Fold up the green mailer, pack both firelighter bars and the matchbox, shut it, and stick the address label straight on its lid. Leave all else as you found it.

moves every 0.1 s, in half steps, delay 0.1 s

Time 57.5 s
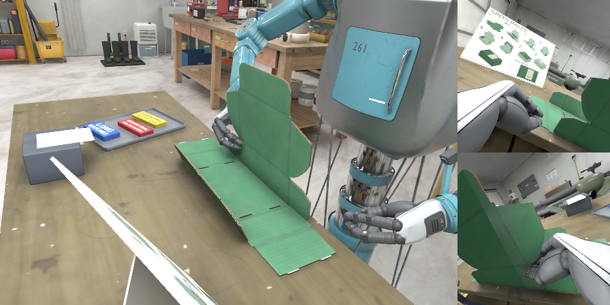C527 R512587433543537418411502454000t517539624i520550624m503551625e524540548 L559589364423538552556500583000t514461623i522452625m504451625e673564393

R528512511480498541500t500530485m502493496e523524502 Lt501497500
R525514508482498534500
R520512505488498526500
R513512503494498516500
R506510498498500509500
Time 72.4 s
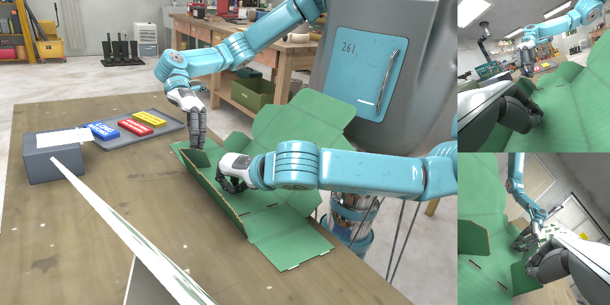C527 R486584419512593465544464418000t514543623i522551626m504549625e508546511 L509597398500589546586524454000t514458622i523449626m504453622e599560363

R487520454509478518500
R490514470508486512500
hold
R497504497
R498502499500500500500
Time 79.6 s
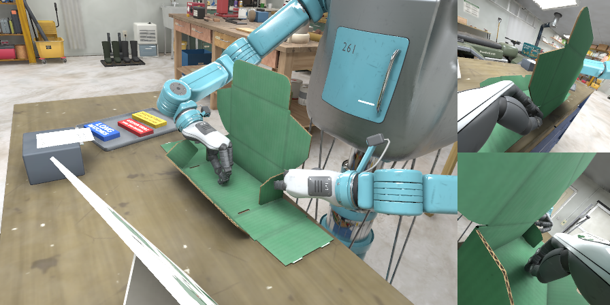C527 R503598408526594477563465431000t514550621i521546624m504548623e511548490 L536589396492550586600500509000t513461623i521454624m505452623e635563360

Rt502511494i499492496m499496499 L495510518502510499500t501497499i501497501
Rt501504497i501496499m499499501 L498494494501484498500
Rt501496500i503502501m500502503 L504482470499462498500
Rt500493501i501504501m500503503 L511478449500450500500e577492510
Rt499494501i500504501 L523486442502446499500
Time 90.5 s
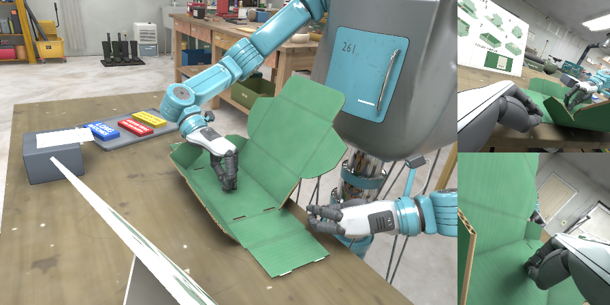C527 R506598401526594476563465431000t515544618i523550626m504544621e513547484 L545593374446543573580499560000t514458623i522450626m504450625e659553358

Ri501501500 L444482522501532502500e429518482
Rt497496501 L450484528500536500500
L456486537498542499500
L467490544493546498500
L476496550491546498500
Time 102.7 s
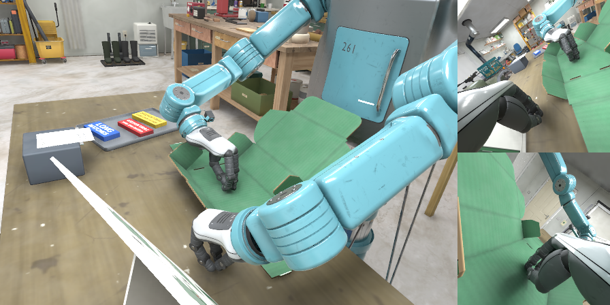C527 R506598401526594476563465431000t514541618i522551626m503545621e513547484 L500596343498598521581514443000t514458623i522450626m504450625e572528356

Rt499504500i499494497m498506505 L478512539500488500500e540552493
Rt501516496i498487494m499502503 L485504550501494502500e545550492
Rt503526490i497480489m499498500 L514492542504502507500e563548481
Rt503524490m500498500 L542482526508510512500e579544470
Rt503522490 L553470519511516518500
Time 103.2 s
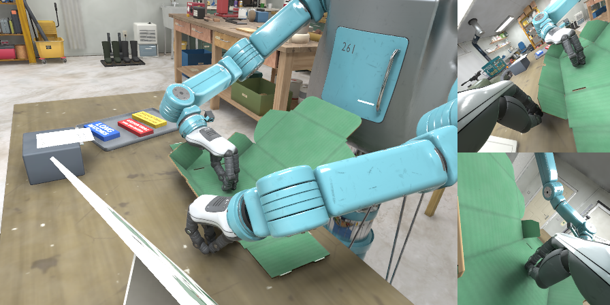C527 R506598401527593476563465431000t515547618i522551625m503544621e513547484 L499596353494597522583517447000t514458623i522450626m504450625e583540353

Rt503521490m500497500 L546464525514518519500
Rt504521490m501497500 L533462537512520520500
Rt504521490 L523466546508522521500
Rt503515493i498484493m501499501 L508472554506522523500
Rt501507497i499489496m500501502 L495480559504524524500
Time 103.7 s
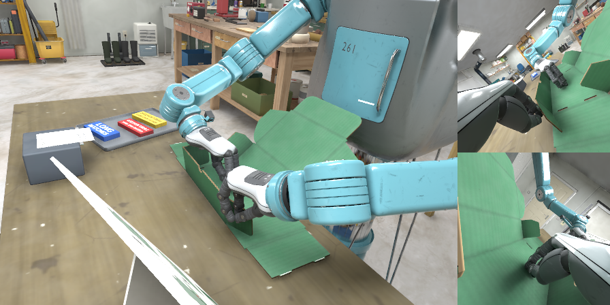C527 R505598401527593476563465431000t514550620i522551625m504545621e513547484 L509586363481593532568536436000t514458623i522450626m504450625e599547348

Rt500499499i500494498m500503503 L479490560495530518500
Rt500493501i503496499m499505504 L465500555483534513500
Rt499493501m499505505 L454514546475536507500t501498499
Rt498495501i500499500 L448526543471536502500
Rt500507498i499492497m499504504 L452536538473532499500
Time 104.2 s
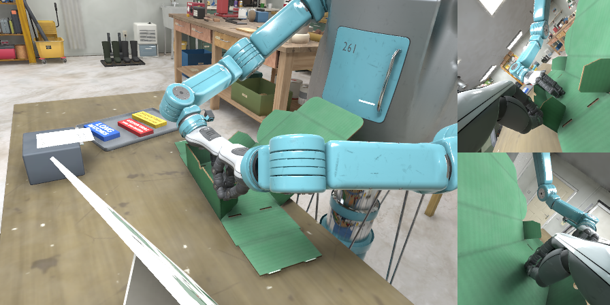C527 R506598402526594477563465431000t516545620i523552626m504543620e512547484 L502584375476594527542534416000t515461624i522452625m505459620e591547353

Rt501518492i497484492m499501502 L463542533479524498500i500499500
Rt502524489i497480490m500499501 L480538524489514497500t499496498m498487508
Rt503523489i497480490 L495534518t499493498i500504499m498487509
Ri500479489 Lt499492498
Rt504522489i500478489
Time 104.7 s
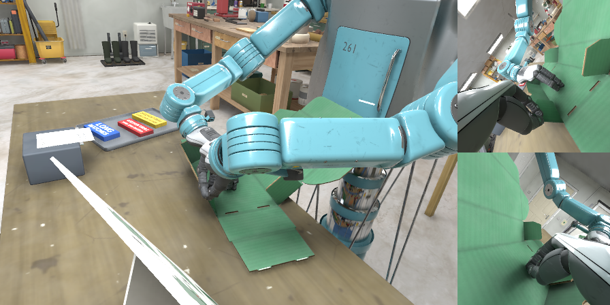C527 R506598402527594477563465431000t515548620i520552626m504543620e513547484 L495586377478596517530523407000t517462623i522451625m506466614e577540358

Rt504522489 Li498504498
Ri499478489 Lt499491498
Rt504522489m501498500 Lt499492498
Rt503515492i499483492m500500501 L508528512503500495500t499491498i499505498m498487510
Rt501507496i500488495m500502503 L515522508507494494500t499490498i499504499
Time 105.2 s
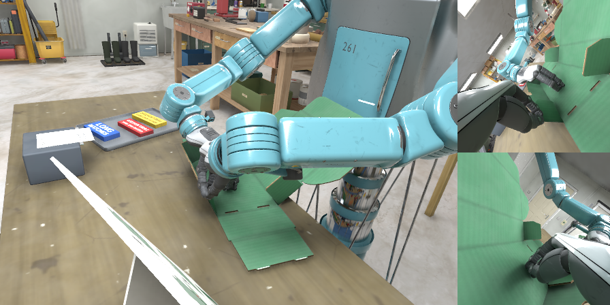C527 R506598401527594477563465431000t515549621i521553626m505543620e513547484 L495586377478596517529524407000t517461624i522451625m506465615e577540358

Rt500500499i501493498m499504504 L526514503513488494500t499489497i499505498
L538506494521480494500t499489496
Rt501512495i497485494m500501503 L539504489521478494500t499493498i499507498
Rt503522488i496478489m500498500 L530500488517482495500t500493498i499506498
Rt503522489 L516494489512488497500t500493497i499507497
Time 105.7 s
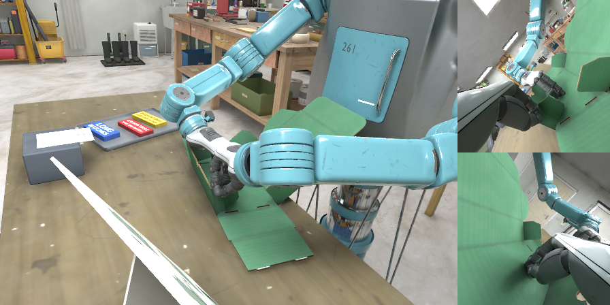C527 R506598401527593476563465431000t516549620i523553626m504543620e513547484 L502585377477593527543535417000t516457624i522449626m504456622e588546354

Ri496478489 Lt500494498i499506498
Ri497478489 Lt500493497i499507497m500497501
Rt504521489 Lt500490496i498509496m500498500
Lt500489496i498510496m500499500
Lt500493497i499508497m500498501
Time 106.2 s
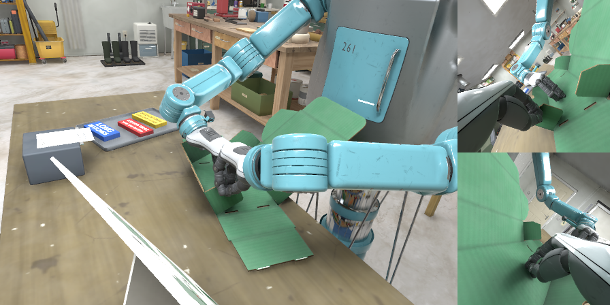C527 R506598401527593477563464431000t515551620i522553626m504543620e513547484 L504584376477593530546537420000t516456623i521448626m504455622e592548353

Rt503517490i498479490m501499501 Lt500499500i500503499m500496503
Rt502510494i498485493m500501502 L501502496502498499500t500501500i500503499m500495503
Rt501502498i500490497m500503504 L508502483505492496500t499508501i500495501m499489504
Rt499494501i501495499m499505505 L517502471509484495500t499519501i501484502m499483503e530502481
Rt499491501i499498499m499507505 L526496458512478492500t499525500i500477500m500475501
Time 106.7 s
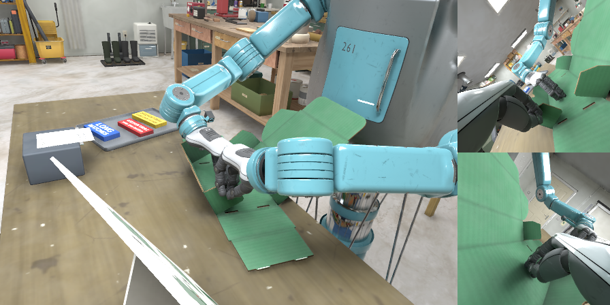C527 R506599401527593476563465431000t515550620i524553626m504543620e513547483 L505584373477592531550539423000t515461624i522446626m504447626e593548352

Rt498493501 L530490450513476488500i499481500m500482500
Rt499500499i498494498m499505505 L522478459515474479500i499487498m500486499
Rt500513495i498486494m500502503 L511466472517472471500
Rt502523489i497479489m500499501 L505466486520468461500t501501500i500498499m500497499
L502472493523466456500
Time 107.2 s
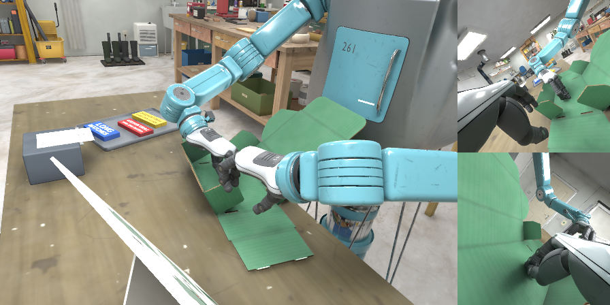C527 R506599401526594476563465431000t516548620i525550626m505542619e513547484 L512578364485591539574536443045t514484624i521423626m504424625e602547346

L501476496523466456500
Rt503520489i498478489 L500478494526464458500
Ri499477489 L499484496531462462500
Rt504521490i498476489 L498490499537462469500
L494498502542462478500
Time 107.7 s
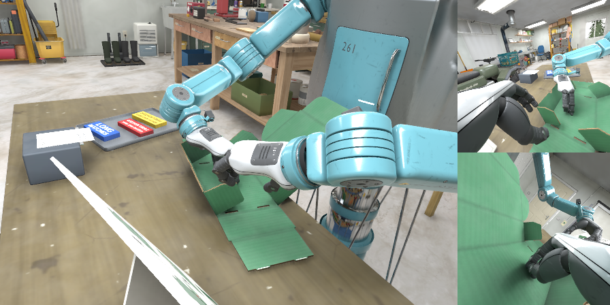C527 R506599402528593477563464431000t515551620i521554626m505541619e513547484 L513571364502580560597514478045t515484624i521423626m504424625e603543343

Ri498476488 L491504505544462486500
Rt503516491i497480490m500501502 L492508508547462489500
Rt502507496i498486495m500503504 L492508508547462491500
Rt500500498i499491497m499505505 L490510509545462492500
Rt499492501i500496499m499508506 L491512511545462492500
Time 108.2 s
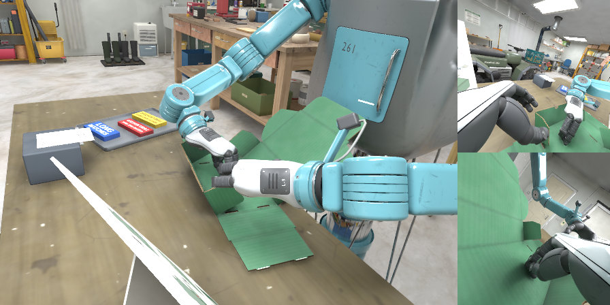C527 R506599401527593477563464431000t515552620i523553627m505541619e513547483 L510571367484550585599502517045t515484624i521423626m504423625e610550346

Rt498492501i499498500 L493510512545462492500e539530520
Rt499500499i498495498m499507506 L493510512542466493500e536526519
Rt501512495i497486494m499504504 L494508508532474495500e526520518
Rt502522489i496478489m499501502 L495504505520482497500
L497504503510490497500
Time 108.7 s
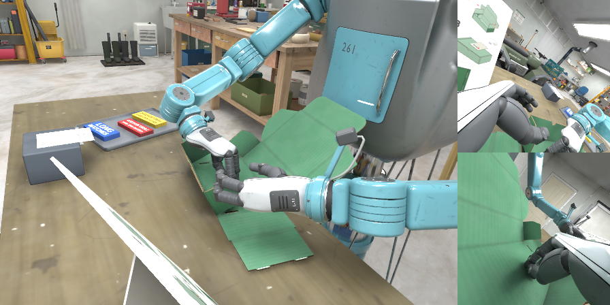C527 R506599401527593476563465431000t516550619i525552626m505540619e513547484 L508571370460520589589486543045t515484624i521423626m504423625e619558352

hold
Rm500500501
Ri498478489
R499522502t505518491i498477489
R501522498502500501500t503511494i499483492m500503503 L502502493 B500500497
R504522493502498501500t502503498i500488496m499505505 L509502487500498500500 B500500493
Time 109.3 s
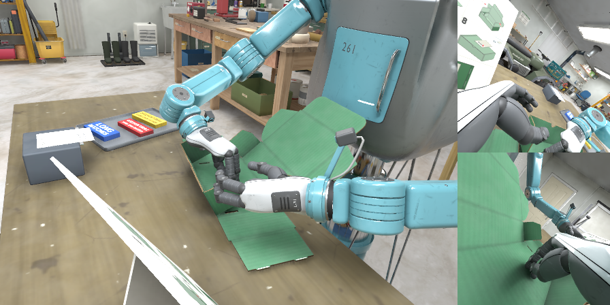C527 R506598401528593477563464431000t514553619i521552626m505541619e513547483 L508572371458518589588484545045t515484624i521423626m504423625e620558353

R508522485503496503500t501495500i502493498m499508506 L514502482500494500500 B500500488
R511520478503494503500t501491502i505494499m498510508 L518502476500494500500 B500500485
R512522476502492501500t499491502i500496499 L522500473500494500500 B500500482
R514522475504492499500i499497499 L522502473500492500500 B500500481
R515522477504494499500 L522502473500492500500 B500500481
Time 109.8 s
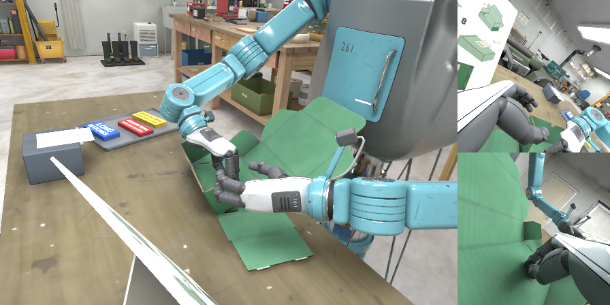C527 R506599401527593477563465431000t515550619i524554627m505540618e515545481 L508571371458518589588484545045t515484624i521423626m504423625e621558351

R513522480502494501500t498492502m497510508 L520502476500492500500 B500500483
R510522485502494501500i500499500 L517502479500494500500 B500500485
R508522490504496499500t498492501 L512502482500496500500 B500500488
R505522496504498499500t497492501 L507504488502498499500 B500500493
hold
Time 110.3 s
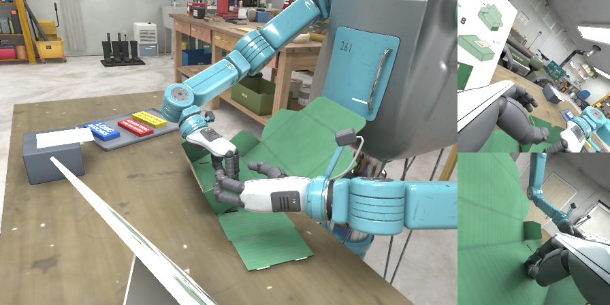C527 R506599401527594477563465431000t516548618i524554627m505539618e519541476 L508572371458518589588484545045t515484624i521423626m504423625e621557349

R500522506
hold
Rm496511508
Ri501500500
Rt496493502i500501500
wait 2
R498502499500500500500t496493502i500501500 L495506512500504500500
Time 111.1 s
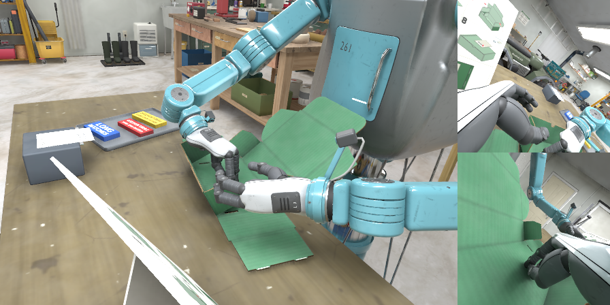C527 R506599401526594477563465431000t516547618i524553626m505538617e519540476 L508572370458517589588484545045t515484624i521423626m504423625e621557349

Rm496512509 L495510526500510500500
L494514537500514500500
Rt496493501 L495514541500516500500
L495516536500514500500
L496516524498510501500
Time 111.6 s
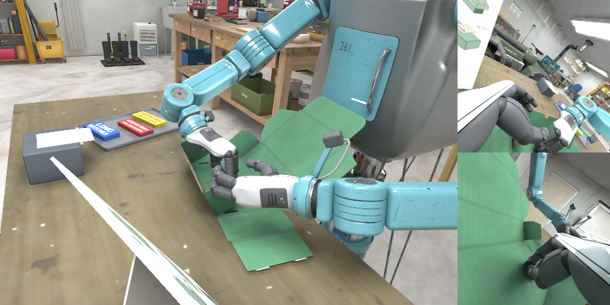C527 R506598401526594477564465431000t516546617i524553626m505538618e519540476 L507575379467517593592484535045t515484624i521423626m504423625e617559351

R501504502t496493502 L497516511
Ri501502501 L501518504
L507514502
Rm496511507 L514508505
L518506505
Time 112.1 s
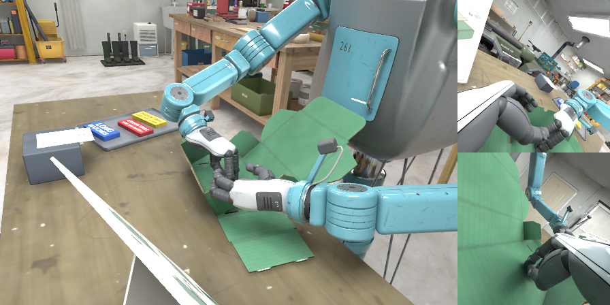C527 R505598401526594477564465431000t516545617i525554627m505540620e519540476 L508578381470518594593485533046t515484624i521423626m504423625e615561354

Ri499499500 L522506506
Ri498498499 L523506508501500498500
Ri498497499 L525508508
L525510508m500500501
L522512506
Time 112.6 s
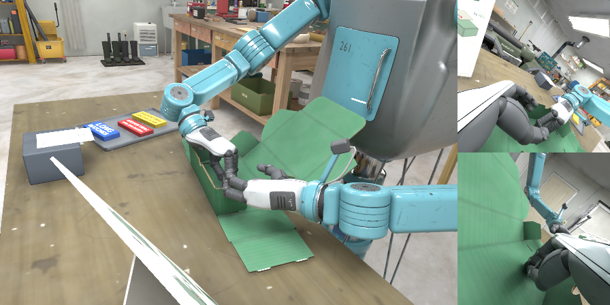C527 R505598401526594477564465431000t516544617i523552626m505540620e519540476 L514579384470518594593485533046t515484624i521423626m504423625e621561354

L516514506
L509516504
hold
L504512501
Lm498501499
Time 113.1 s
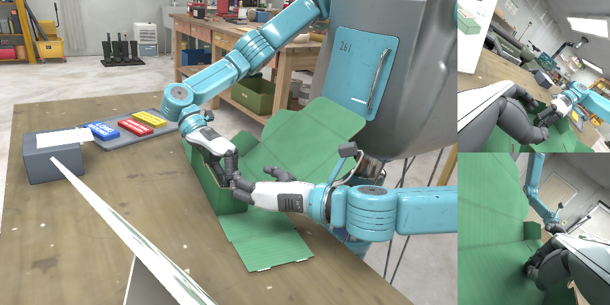C527 R505598401526594477564465431000t516544617i523551626m505540620e519540476 L516581384470518594593486533046t515484624i521423626m506422626e625561355

Lm497502499
R501504502t496497501i501502501
R497498513501508498500t496492502i502509502m495514507
R493488527502516499500t496482502i501515502m495524507
R493474541501520504500t497476502i500520501m497527504 Lm496502500
R493460550500524506500t499480502i499513499m500519500
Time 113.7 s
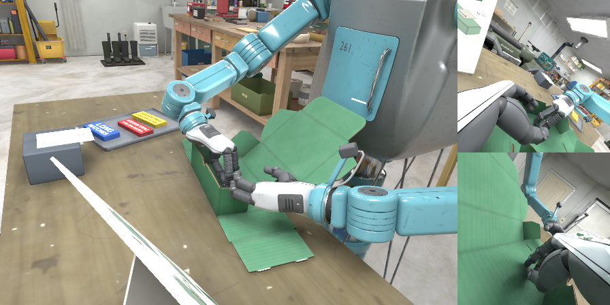C527 R505597404525594476560466427004t513537619i524559628m501553626e517544484 L516581384470518594593486533046t515484624i521423626m506423625e625562355

R497452551499524513500t501488502i498509499m502511499
R508440543497518526500t501496502i498503499m502504499 Lm496502500
R520430536496512538500t501500502i499502499m502502499
R534430540496510547500 Lm495502500
R545436552495508551500t501502501i500500499
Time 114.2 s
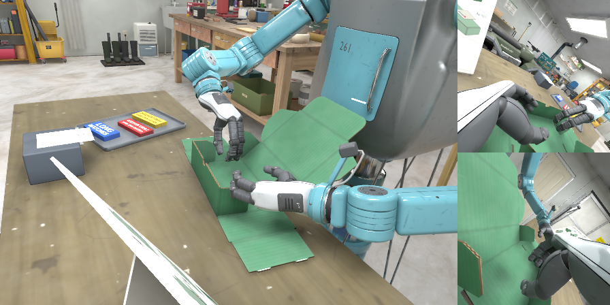C527 R504583416500596472551476418040t513518622i522573627m502573626e515549513 L516580385470518594594486533045t515484624i521423626m505423625e625562355

R555458566497508549500m501500500 L502514501m496501499
R560486577497508542500 Lm496501499
R563502580496506538500t501501501
R560506577497506536500i499500500 Lm496500500
R547504560498506530500t501501501i499499500m501499500
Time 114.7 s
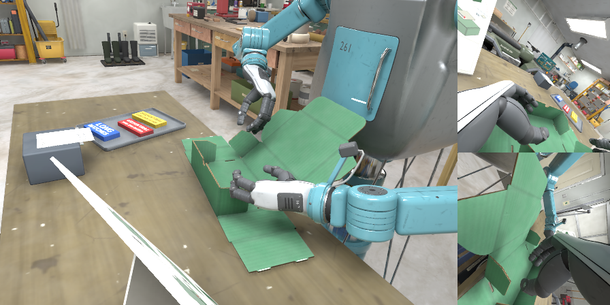C527 R517574434459586471550495414038t514520623i522573626m503573626e521548537 L516580385470518594594487533045t515484624i521423626m504424625e625562355

R529504540498504521500
R514504519499502513500
R504502507 Lm497499501
hold
hold
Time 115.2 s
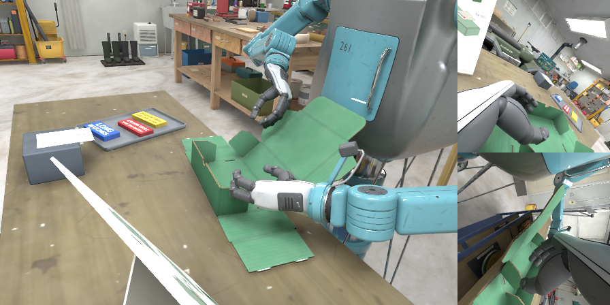C527 R524575444443577471548502412036t515521624i521572626m504572626e530550547 L516580385470518594594487533045t515484624i521423626m504424625e625562355

hold
hold
R495508495
R489514491501498498500
R484522488 Lm496499500
R482526486
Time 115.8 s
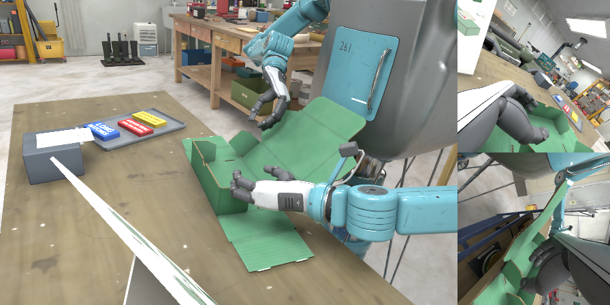C527 R523577443444578471548502413036t515521624i521572626m504572626e529550547 L516580385470518594594487533045t515484624i521423626m504423626e625562355

R482526488
R483524490
R485522490
R487520491
R492512494 Lm497499499
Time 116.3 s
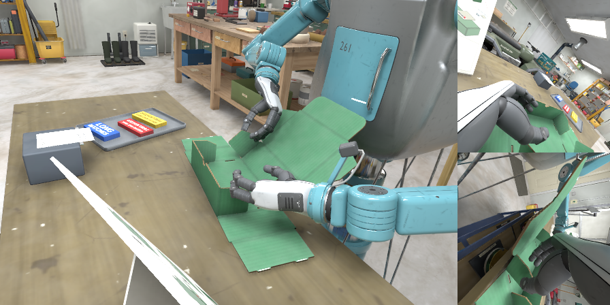C527 R519583440445578471549502413036t515521624i521572626m504572626e529551545 L516580385470518594594487533045t515484624i521423626m504423626e625562355

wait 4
Lm496498501
hold
R499498498
hold
hold
hold
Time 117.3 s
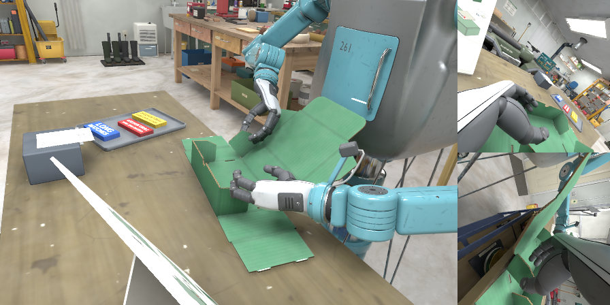C527 R518584439445578471549502413036t515521624i521572626m504572626e529551544 L516580385470518594594487533046t515484624i521423626m504423625e625562355

Rt500504500i500494500m500494500
hold
Rt500504500i500494500m500494500
Rt500504501i500494500m500494500
Rt500504500i500494500m500494500
Rt500504500i500494500m500494500
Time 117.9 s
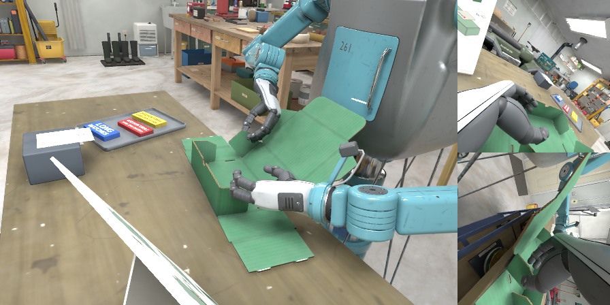C527 R518584439445578471549502413023t515526625i521564626m504564626e529551544 L516580385470518594594487533046t515484624i521423626m504423625e625562355

Rt500506500i500494500m500494500
Rt500505500i500494500m500494500 Lm496499501
Rt500505500i500493500m500494500
Rt500506500i500493500m500494500
Rm500495500
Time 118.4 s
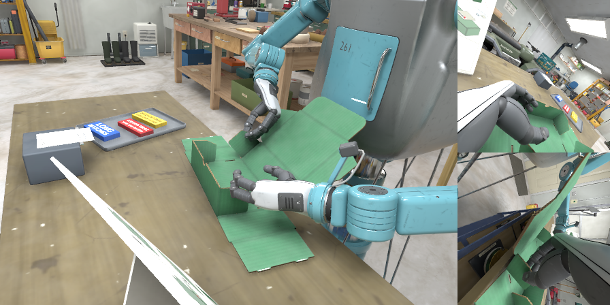C527 R518584439445578471549502413007t515533625i521555626m504555626e529551544 L516580385470518594594487533046t515484624i521423626m504423626e625562355

Rt500506500 Lm496499500
Rt501506498i500493498m500498499
Rt502517493i499485494m500495496
R498502501t503527487i498478489m500491494 Lm496499499
Rt503530485i496476488m501491495
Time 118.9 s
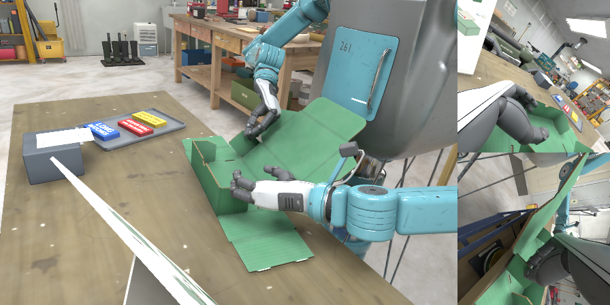C527 R518584439445578471549502413000t516537624i523551626m504549624e529551544 L516580385470518594594487533046t515484624i521423626m504423626e625562355

Rt503530486i496476488
Rm501492496
hold
hold
hold
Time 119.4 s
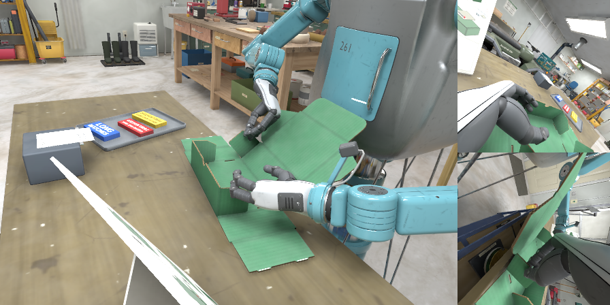C527 R518584440445578471548502413000t516539624i521551626m504549624e529551544 L516580385470518594594487533045t515484624i521423626m504423625e625562355

hold
R493500498504500493500
R486498494507500479500 Lm496499501
R476498490512500468500
R470500488514500461500
R468504488516500458500
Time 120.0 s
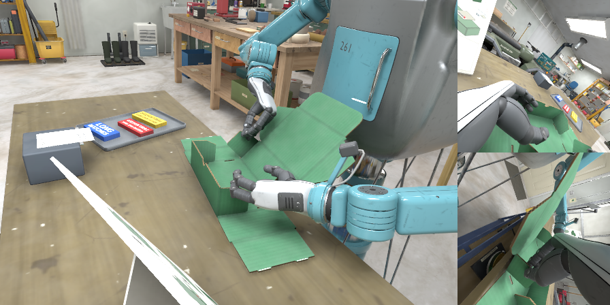C527 R516584439455586475549500413000t515538624i521551626m503549624e524549541 L516580385470518594594487533046t515484624i521423626m504423626e625562355

R468508488517500456500
R468512490517500456500
R468516490515500456500
R470520489515500456500
R473524491517500456500
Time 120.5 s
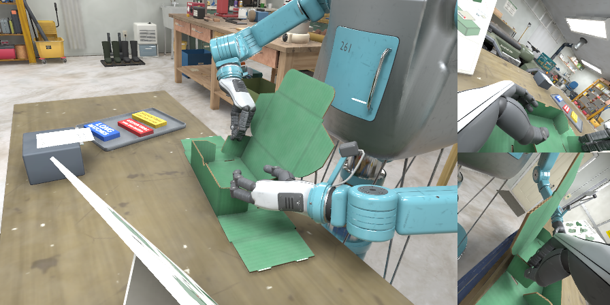C527 R509584436492599488547493412000t515538624i521551626m503549624e515544530 L516580385470518594594487533046t515484624i521423626m504423626e625562355

R477526492516498460500
R479526493515498463500 Lm496499500
R489524497511500472500
R498518501 Lm496499499
Lm496498499
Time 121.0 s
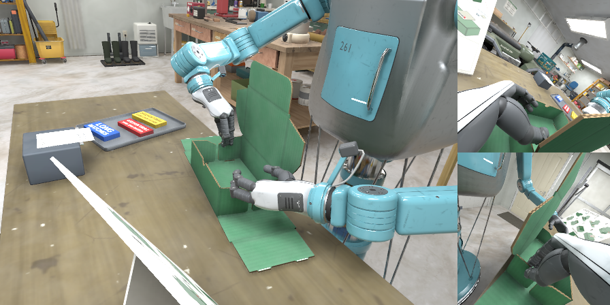C527 R504587434526597499544487411000t515538624i521551626m503549624e511543516 L516580385470518594594487533045t515484624i521423626m504424626e625562355

hold
hold
L504518499499500502500
L506522500496500509500m496498501
L509524502494498514500
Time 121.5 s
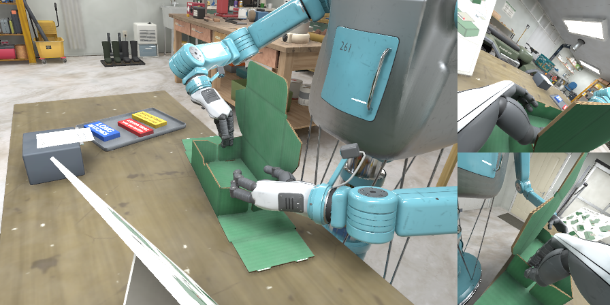C527 R504587434526596499544487411000t515539624i521551626m503549624e511543516 L517581385469518593594491533045t515484624i521423626m504424624e625562356

L511526501493498519500
Rt503529486 L509528502495498518500
L504526501495498514500
L502526501496500509500
L502526501497500505500m497502500
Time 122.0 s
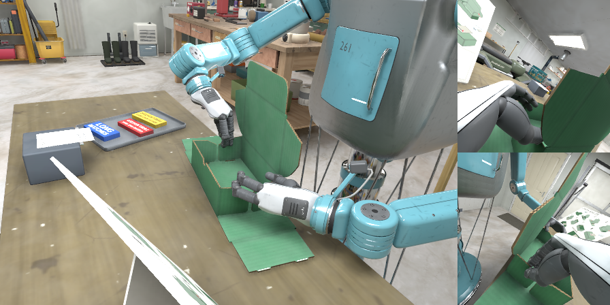C527 R504587434526596499544487411000t515538624i521551626m503549624e511543516 L518583385465517592593512534047t517483624i521423626m504420626e625568366

L501524502498498501500m497503500
Lt494500501
Lt492501501m497504500
Lt491501500m497504499
R498502499500500500500 Lt490501500
Lt489500499m497504499
Lt488500499m497504499
